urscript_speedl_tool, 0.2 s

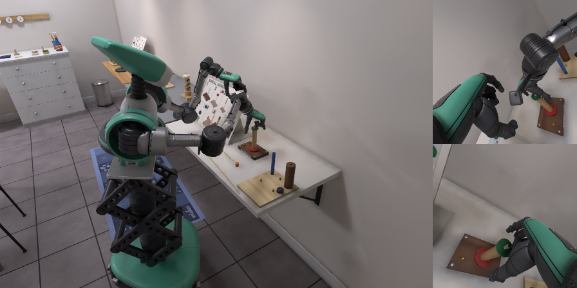R 173 697 1283, -2 100 3, 93 1 36, 63, tips 15 -5 125, 15 101 125, 6 45 71, -10 41 61, -21 40 55. L 86 533 1353, 31 95 -5, -89 31 32, 43, tips 15 -7 120, 15 -87 121, 6 -43 75, -10 -40 66, -21 -39 60. Base. Camera 840, -2 52 86, 100 4 0

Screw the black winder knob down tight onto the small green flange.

speedl(in_tool([0.000, 0.000, 0.000, 0.00, 0.00, 0.00]), a=5) # right
rq_move(69) # right
set_thumb([-0.002, -0.008, -0.002]) # right
set_index([-0.003, 0.014, -0.009]) # right
set_middle([0.000, -0.006, 0.006]) # right
set_ring([0.000, 0.000, 0.009]) # right
set_little([0.000, -0.001, 0.005]) # right
speedl(in_tool([0.000, 0.000, 0.000, 0.00, 0.00, 0.00]), a=5) # left
rq_move(138) # left
set_thumb([0.000, 0.000, 0.000]) # left
set_index([0.000, 0.000, 0.000]) # left
set_middle([0.000, 0.000, 0.000]) # left
set_ring([0.000, 0.000, 0.000]) # left
set_little([0.000, 0.000, 0.000]) # left
set_base([0.000, 0.000, 0.00])
